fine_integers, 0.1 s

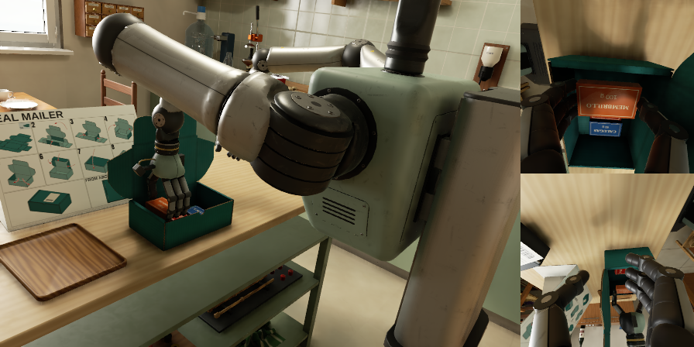R 639 -227 990, 0 42 -91, -100 2 1, 54, tips 0 -37 145, 23 35 147, 0 35 147, -23 35 147. L 574 59 905, 0 0 -100, 100 -1 0, 84, tips 0 52 145, 23 -50 147, 0 -50 147, -23 -50 147. Base. Camera -194 650 1380, 58 -74 -35, -75 -65 12
63930,-22715,98974,-19640,20038,4407,5374,0,-3658,14504,2303,3540,14694,0,3486,14701,-2303,3513,14676,57429,5888,90509,-22268,-22108,-45,8416,0,5233,14540,2303,-4951,14673,0,-4953,14684,-2303,-4959,14695,0,0,0

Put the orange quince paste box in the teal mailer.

63932,-22723,98968,-19647,20042,4399,5442,0,-3699,14509,2303,3572,14698,0,3500,14705,-2303,3526,14680,57503,5879,87119,-22291,-22119,-46,6924,0,2800,14344,2303,-3557,14669,0,-3475,14661,-2303,-3581,14678,2,-3,4
